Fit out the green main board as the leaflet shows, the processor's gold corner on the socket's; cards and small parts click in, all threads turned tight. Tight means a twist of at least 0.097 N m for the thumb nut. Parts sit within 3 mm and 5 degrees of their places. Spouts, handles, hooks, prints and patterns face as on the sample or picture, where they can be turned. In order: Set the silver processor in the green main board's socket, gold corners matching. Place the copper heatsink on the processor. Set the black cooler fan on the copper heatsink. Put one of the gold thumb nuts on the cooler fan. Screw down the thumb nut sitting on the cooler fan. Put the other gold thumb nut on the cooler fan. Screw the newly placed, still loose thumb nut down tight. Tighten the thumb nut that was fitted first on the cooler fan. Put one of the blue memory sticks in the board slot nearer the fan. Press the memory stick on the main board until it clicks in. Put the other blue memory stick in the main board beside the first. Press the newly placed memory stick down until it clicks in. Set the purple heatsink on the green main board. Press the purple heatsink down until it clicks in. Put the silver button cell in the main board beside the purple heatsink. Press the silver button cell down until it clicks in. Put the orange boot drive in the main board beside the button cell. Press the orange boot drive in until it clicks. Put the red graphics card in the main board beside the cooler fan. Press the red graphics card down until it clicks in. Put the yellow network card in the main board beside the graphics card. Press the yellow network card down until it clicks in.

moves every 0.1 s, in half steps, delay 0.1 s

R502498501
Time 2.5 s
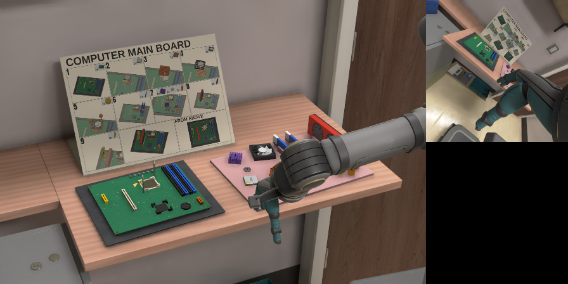C532 R525695488500600500474500597080t513490603i518589604m503590605e610644487

Rm500499500
Ri498500500m500484499
R502500504i496500500m500463488
Ri496500500m501453468
Ri497500500m502464463
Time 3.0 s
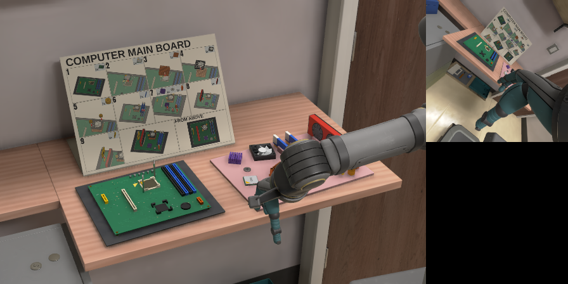C532 R525695488500600500474500597073t513490603i515589604m503562599e610644487

Rm501484473
Rm501496488
Rm500499494
Rm500500496
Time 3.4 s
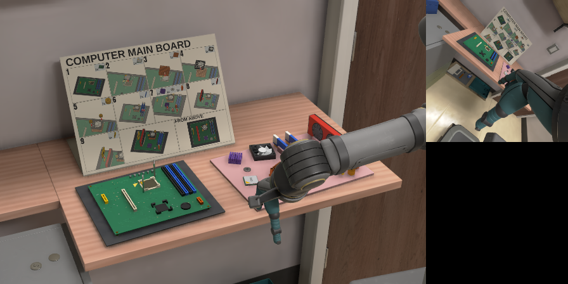C532 R525695488500600500474500597060t513490603i513589604m505537566e610644487

Rm500500497 B502503502
B508512505
B517524511
B526536516
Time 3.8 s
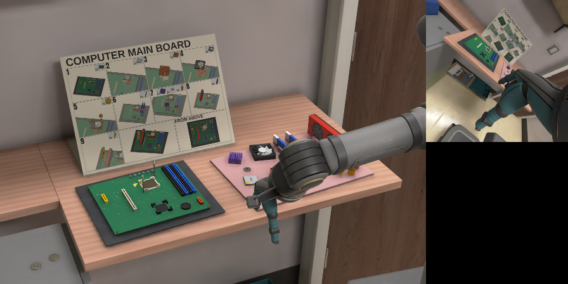C532 R523694488499600500473500596061t513489603i513589604m505537562e608644488

R495500504 B532545521
B536551524
B537554525
B537554525
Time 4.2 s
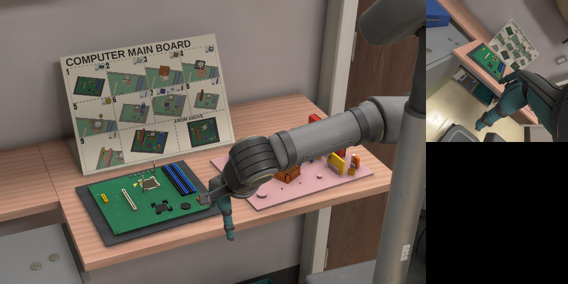C532 R504695490500600500468500595061t513489603i513589604m505537562e589644493

B535551524
B531545521
B525536516
B517524511
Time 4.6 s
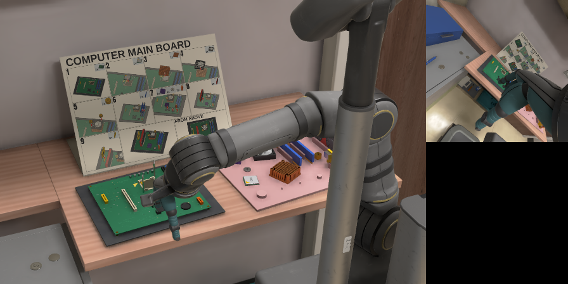C532 R478695489500600500462500592061t513489603i513589604m505537562e565644499

B508511505
hold
hold
hold
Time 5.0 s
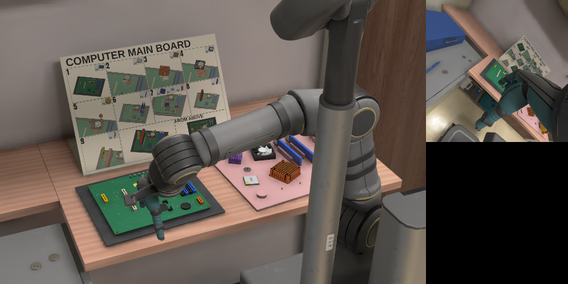C532 R473694489500600500460500592061t513489603i513589604m505537562e557644500

hold
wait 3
R502500504
R501502508500498497500
R503508517499496492500
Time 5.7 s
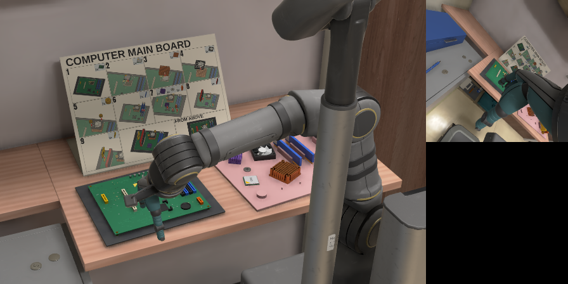C532 R473695489500600500460500592061t513489603i513589604m505537562e557644500

R503512527498494486500
R504520535497492480500
R505524544495490476500
R507530552491486471500
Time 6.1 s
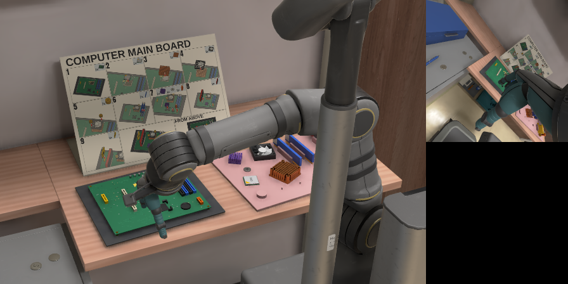C532 R474697493508600499457504590061t513489603i513589604m505537562e557644500

R508532560488482469500e488502516
R512536568486480465500e486502519
R516538576482478464500e485502524
R520538581477474463500e487502525
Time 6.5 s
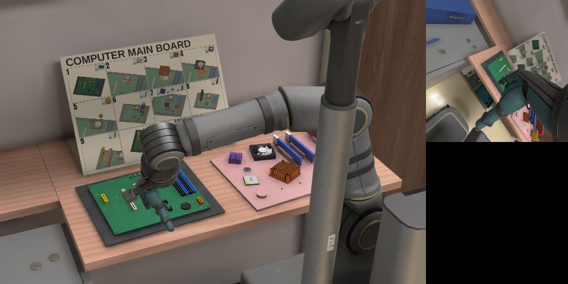C532 R475703502526596495451518585061t513489603i513589604m505537562e555645502

R523540587472472464500e487502528
R527540592469468468500e488502531
R530540594464466471500e491502533
R535536598462464477500e494502535
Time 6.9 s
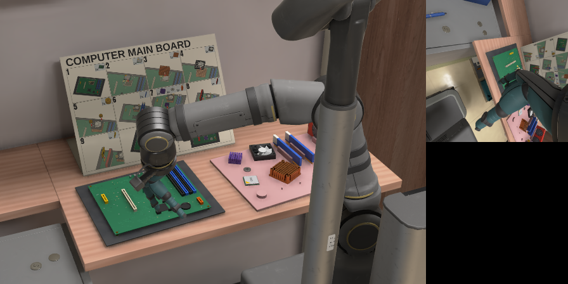C532 R479709516546588487444540572061t513489603i513589604m505537562e553645506

R538534600457464484500e496502539
R543534601457462491500e502502541
R546532603456462500500e505502544
R549530603457462508500e510502544
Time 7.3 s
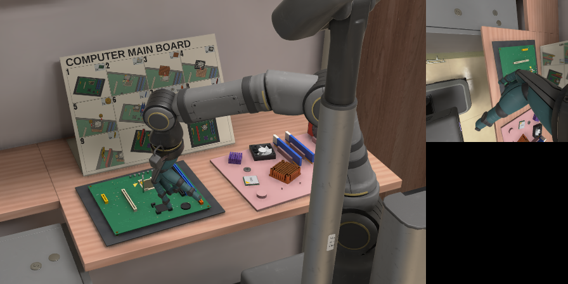C532 R486715531558579478436560548061t513489603i513589604m505537562e552645513

R553526603461462516500e515502543
R554524602465464524500e520502544
R556522603470464530500e524502542
R557520601477466535500e528502540
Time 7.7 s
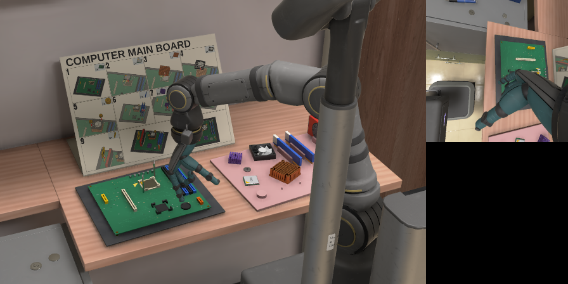C532 R494719547556578473424562519061t513489603i513589604m505537562e554646520

R558516600483470540500e533504536
R561514597491472543500e536504532
R563512593495476544500e539502528
R564510589503478544500e539502524
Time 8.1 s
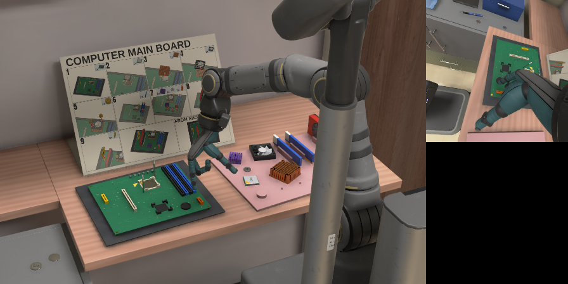C532 R502722563543587474410544500061t513489603i513589604m505537562e558646526

R562506585508482543500e540500520
R561504579512484541500e539502514
R560502574517486537500e537502510
R558502567518490533500e534502508
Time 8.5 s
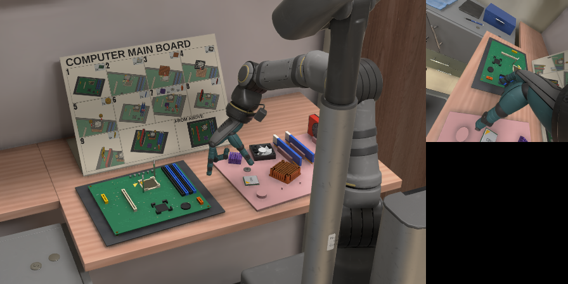C532 R512724577523595481403521491061t513489603i513589604m505537562e565647530

R555500560520492530500e534500505
R549498551519494524500e529500504
R543498544517496520500
R536498536515496516500
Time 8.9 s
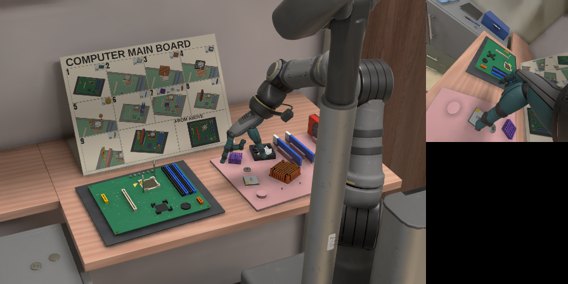C532 R520724587507599492401506488061t513489603i513589604m505537562e570647531

R529498528513498512500
R522498521511498508500
R513498512
hold
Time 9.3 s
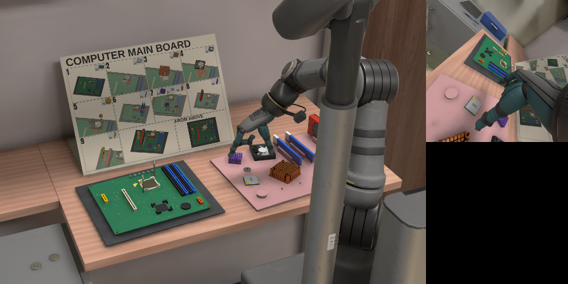C532 R524724592500600500401500487061t513489603i513589604m505537562e573647531

hold
hold
R500512500t500504501i500496501
R501528498t500508501i500491500
R501556498t500511496i500488494
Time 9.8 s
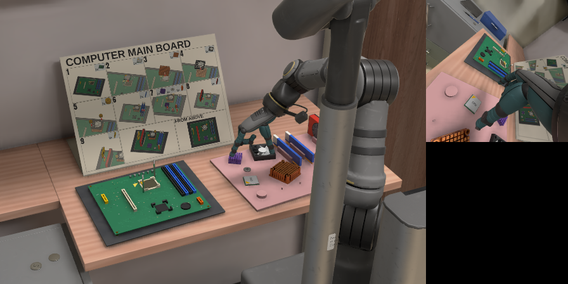C532 R525725592500600500401500487057t513492604i513586605m505537562e573647531

R502576497t500513490i500486487
R501576498t500512487i500490488
R500560497t500508495i500499500
R500534500500502500500t500508499i500494499m500500498
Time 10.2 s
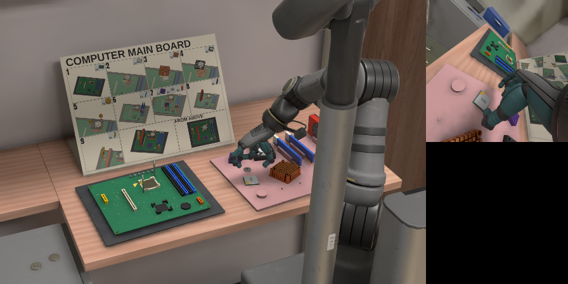C532 R525734592500600500401500486034t513506596i513570594m505537562e574649535

Rt500501497i500499497m501500500
Rt500502499i500497498m500500499
Rt500508498i501493499m500500498
Rt500499498i500501499m500500501
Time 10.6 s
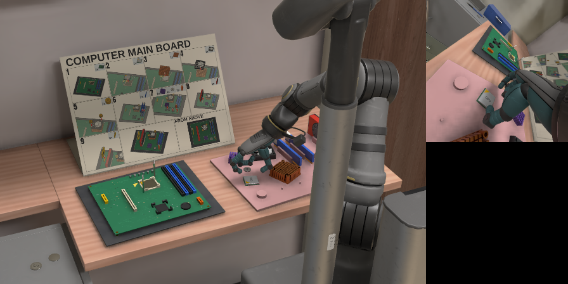C532 R525739592500600500401500487028t513511593i513567593m506537562e575650537

Rt500502498i500498498m500500501
Rt499495498i499505498m500500502
hold
R500500500
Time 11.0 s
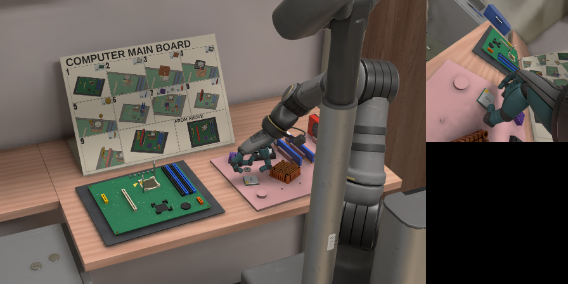C532 R525739592500600500401500487026t513512591i513566591m505537562e575650537

R500508500t500498500
R500518500i500501500
R500526500
R500530500
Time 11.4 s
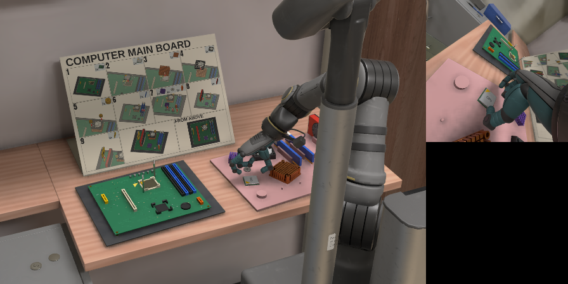C532 R525740592500600500401500487030t512510591i513569591m505537563e575650538

R500524500e513510517
R500516500e511508513
Re508504506
hold
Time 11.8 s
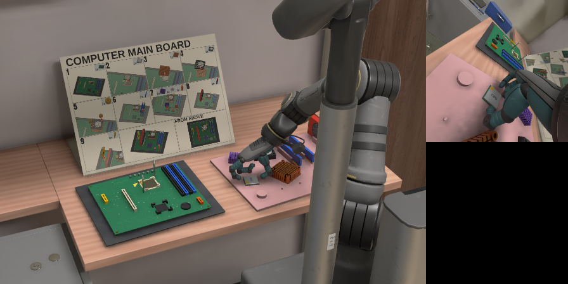C532 R525744592500600500401500487030t512510591i513569591m505537563e577652540

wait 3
R502502501
R502504501
R502508501
R500508500
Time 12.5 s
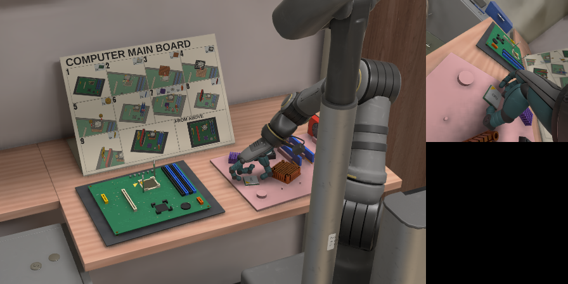C532 R525745592500600500401500487030t512510591i513569591m505537563e577652541

R500506500
R500500500
hold
Rt501500500
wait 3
Rt501502500i500499501
Rt501505500i501495501
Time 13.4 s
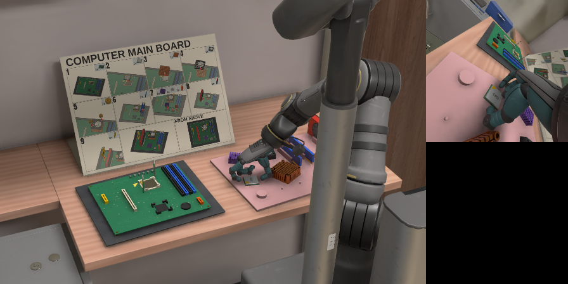C532 R525745592500600500401500487030t513510591i513569591m505537563e577652541

hold
Rt500505500i500495500
Ri500495500
Ri500495500
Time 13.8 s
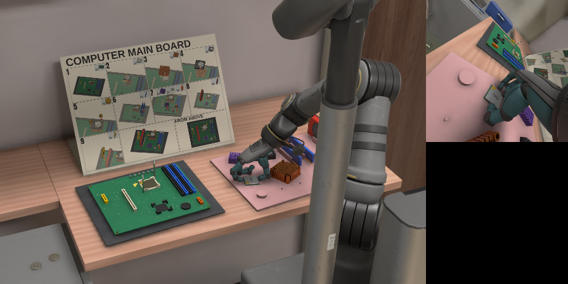C532 R525745592500600500401500487023t513515591i513564592m505537563e577652541

Rt501502500i501495500
Ri501495500
Rt500499500i500497500
Rt499500499i500498499m500500499
Rt499503499i500497499m500500497
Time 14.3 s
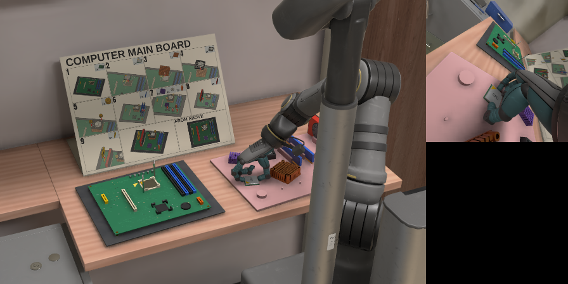C532 R525745592500600500401500487019t514516591i514560592m505537563e577652541

Rt500503499
R500502500t501505499i501495499m500500497
Rm500500497
R500502500t500504499
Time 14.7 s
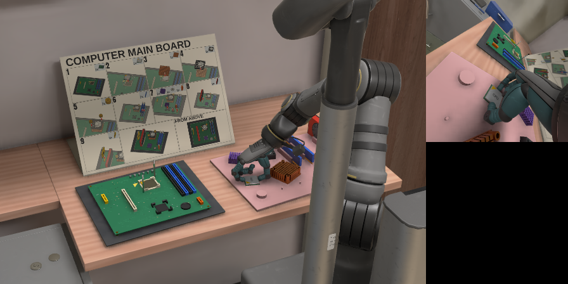C532 R525745592500600500401500487019t514516591i514560592m505537559e577652541

Rm500500497
hold
hold
R500488500m500501498
R497474500
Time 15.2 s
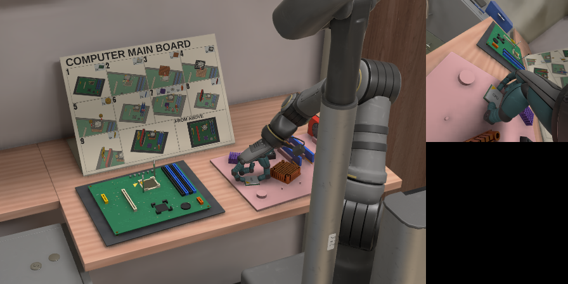C532 R525745592500600500401500487019t514516591i514560592m505537556e577652541

R477458498500508500500
R454450496500518500500
R432456492500530500500
R423466490499540502500
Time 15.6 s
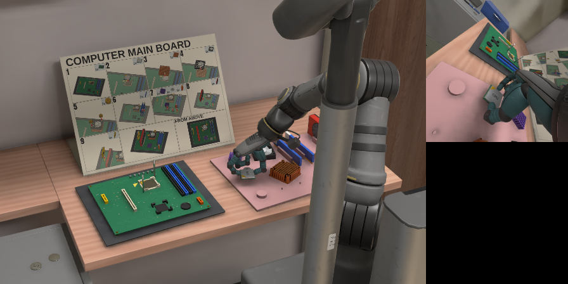C532 R521739591500600500400500493019t514516591i514560592m505538554e575650538

R420476491499548502500
R420480491499550502500
R420482491500550500500
R420482491500550500500
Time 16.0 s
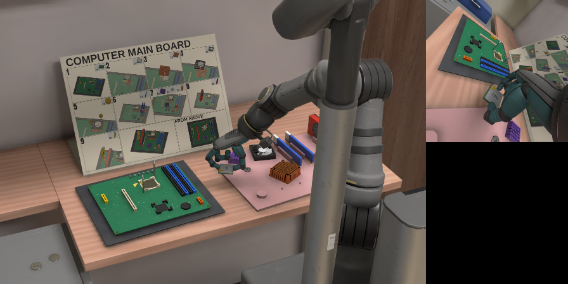C532 R507735589500600499402500519019t514516591i514560592m505538554e570647532

R422482492500550500500
R421482489500552500500
R420482491500552500500
R420482491500552500500
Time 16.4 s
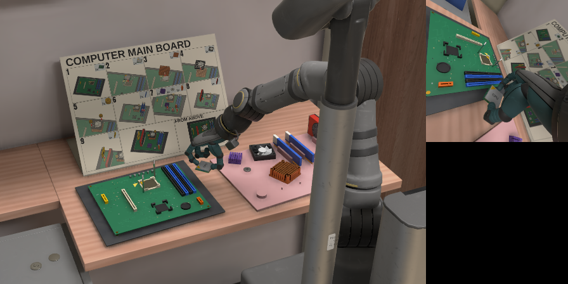C532 R495732588500600499411501545019t514516591i514560592m505538554e565646528

R419482493500550500500
R420482491502550501500
R418482490502552501500
R418482490502552501500
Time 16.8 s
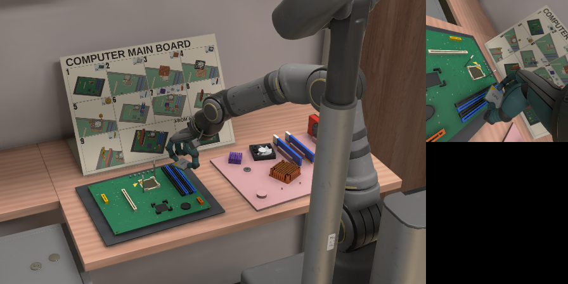C532 R481729586501600499427501568019t514516591i514560592m505538554e557646526

R415486490502552501500
R417498491502548501500
R432530492502538501500
R450560493502524501500
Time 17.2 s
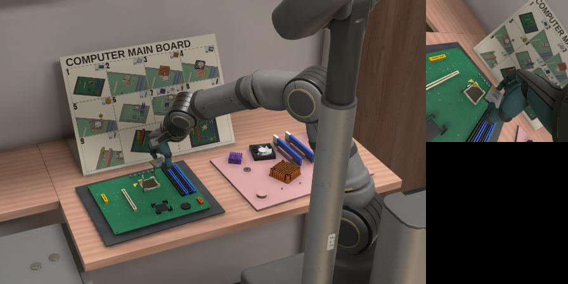C532 R468728584500600499449501586019t514516591i514560592m505538554e546649524

R474570496500512500500
R488558499
R497534500
hold
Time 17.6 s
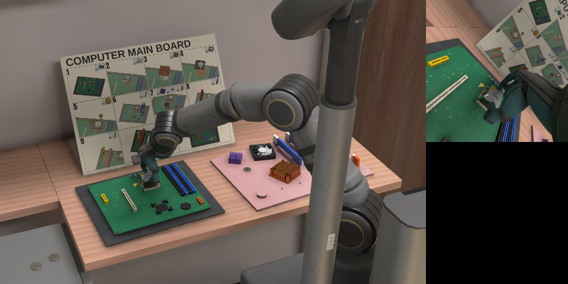C532 R463738584500600499456501590019t514516591i514560592m505538554e537654525

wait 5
R503498502
hold
hold
R503498502
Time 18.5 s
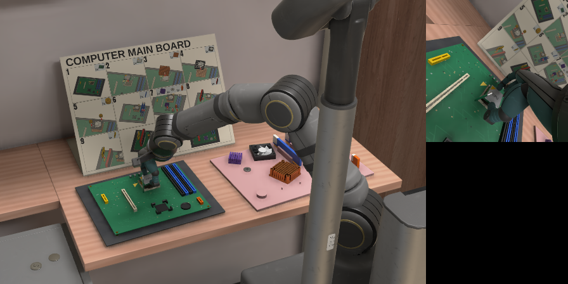C532 R463739584500600499456500590019t514516591i514560592m505538554e536655525

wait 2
R502500501
R502502501500502500500
R502506501502504501500
R503508502
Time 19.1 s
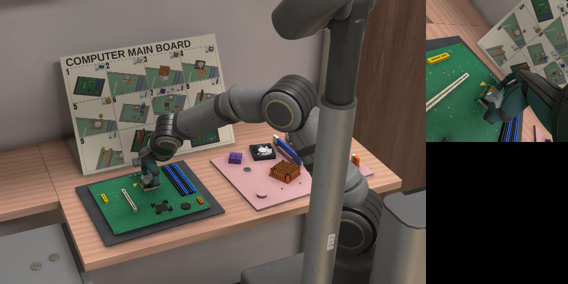C532 R463739584500600499456500590019t514516591i514560592m505538554e536655525

R503508502500504500500
R503508502
R500508503
R502508501
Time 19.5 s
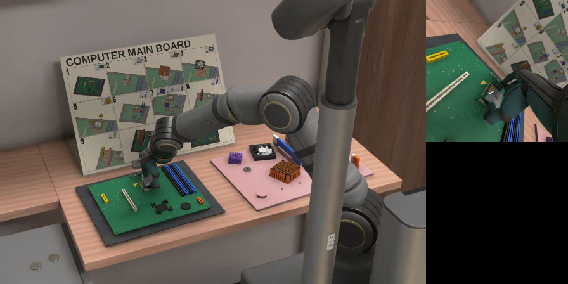C532 R463741584500600500458500591019t514516591i514560592m505538554e535655525

R502508501
R502508501
R502506501
hold
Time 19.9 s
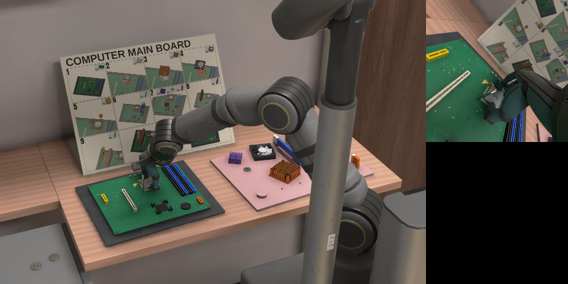C532 R463742584500600500458500591019t514516591i514560592m505538554e534656525

R502502501
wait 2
Rt500502499i500497499
Rt500501500i500499500
Rt500499500i500501500
Rt500498500i500502500
Rt500497500i500503500
Rt500496500i500504500
Rt499493500i499509500m500499503
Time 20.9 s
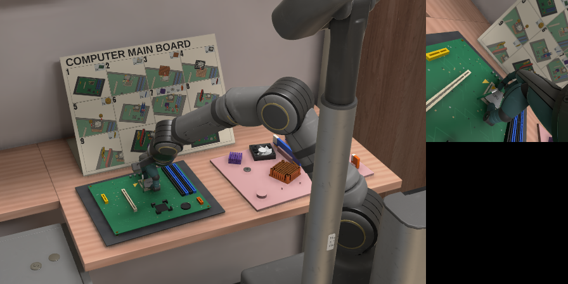C532 R463743584500600500458500591022t514514591i514561591m505538554e534656525

Rt498495500i498509500m500500505
Rt499499499i498505500m500500505
Rt500501499i499500500m500500505
R502494501
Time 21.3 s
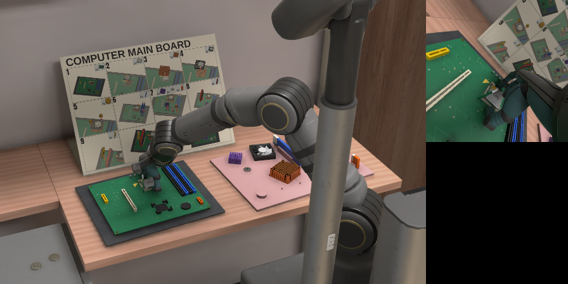C532 R463743584500600500458500591031t512510591i513569591m505537559e534656525

R502484501
R502468501i500499500m500500501
R502448501
R502440501
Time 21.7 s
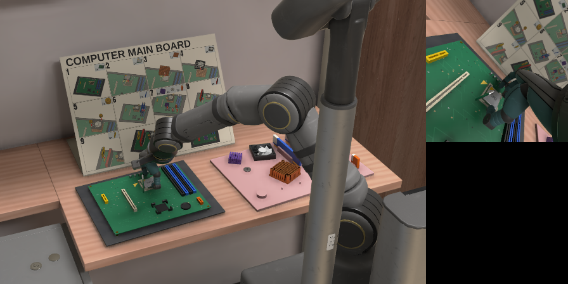C532 R463740584500600500458500591029t513511591i513568592m505537562e535655525

R502446501
R502462501
hold
hold
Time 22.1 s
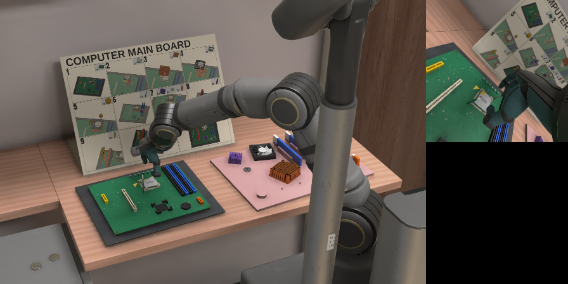C532 R463732584500600500458500591029t513511591i513568592m505537562e538653525

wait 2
Rt500500501i500501501m500500501
Rt501497506i501505507m499500510
Rt502490512i502513513m499511529
Rt499483512i505518511m499537540
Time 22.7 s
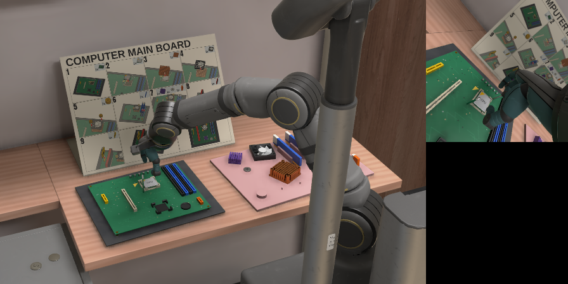C532 R463732584500600500458500591030t513510592i513570594m505536565e538653524

Rt500483506i505512505m501549531
Rt500489501
Rt500495499i503502500m501523502
hold
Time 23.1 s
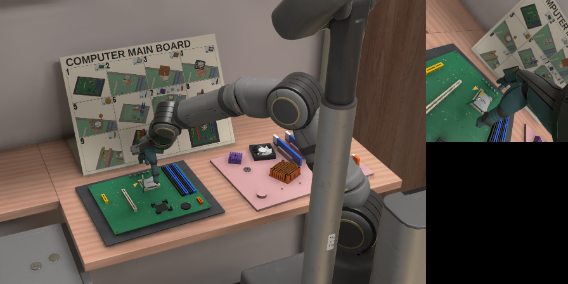C532 R463732584500600500458500591078t514492604i518585605m505580606e538653524

hold
hold
R502488501t500507501i500495501m500498499
R506476502t500509501i500492501m500495499
